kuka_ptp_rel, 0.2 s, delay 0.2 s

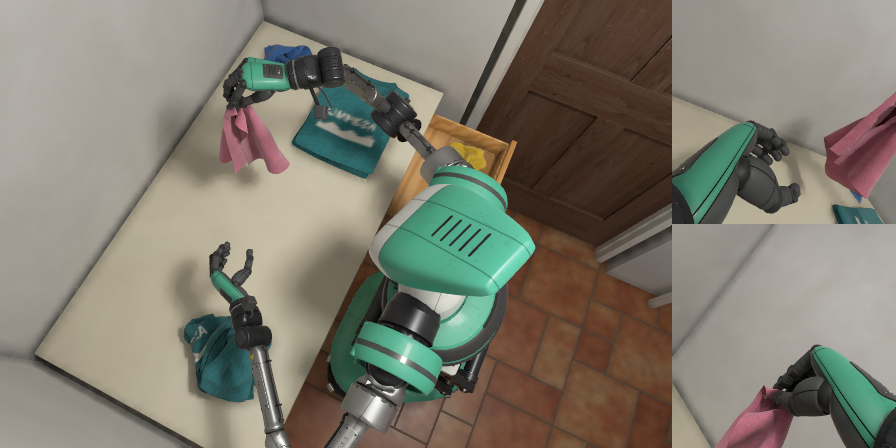R joints 86 33 -26 101 59 -70 15, 589 -100 1305, 57 39 -73, 61 39 69, 0, tips 15 39 126, 21 52 126, 1 52 126, -12 47 122, -28 49 110. L joints 91 87 -88 133 38 -11 125, 492 131 1057, 22 -93 -30, -97 -22 -5, 40, tips 15 -19 124, 21 -75 125, 4 -74 125, -12 -75 122, -28 -77 109. Torso joints 216. Base. Camera 135 352 2187, 15 -32 -93, -89 -45 2

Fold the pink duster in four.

R: PTP_REL {A1 0.80, A2 -0.29, A3 0.08, A4 1.04, A5 0.28, A6 -0.92, A7 1.03}
L: PTP_REL {A1 -3.14, A2 -2.01, A3 1.78, A4 3.62, A5 -11.38, A6 -9.93, A7 13.63}
L: GRIP(40.3)
